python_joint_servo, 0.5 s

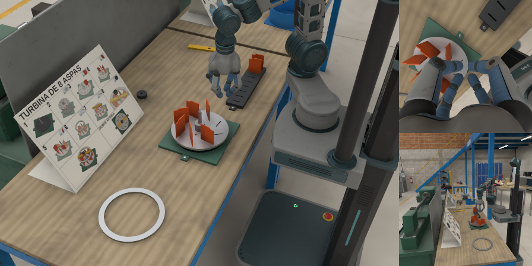R joints 55 -99 -2 119 -1 62 -127, 371 71 157, 0 1 -100, -99 16 0, 20, tips 0 -20 157, 20 0 157, 0 20 157, -20 0 158. Torso joints 594. Base. Camera -61 1186 1070, 31 -66 -68, -91 -42 -1
arm.servo_j([0.966, -1.722, -0.033, 2.084, -0.014, 1.081, -2.210])
arm.gripper.move(0.020)
arm.move_thumb(0.000, -0.020, 0.157)
arm.move_index(0.020, 0.000, 0.157)
arm.move_middle(0.000, 0.020, 0.157)
arm.move_ring(-0.020, 0.000, 0.158)
torso.move(0.594)
base.move(0.000, 0.000, 0.000)

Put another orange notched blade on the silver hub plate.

arm.servo_j([1.184, -1.599, -0.136, 2.211, -0.008, 1.065, -1.623])
arm.gripper.move(0.021)
arm.move_thumb(0.000, -0.019, 0.157)
arm.move_ring(-0.019, 0.000, 0.158)
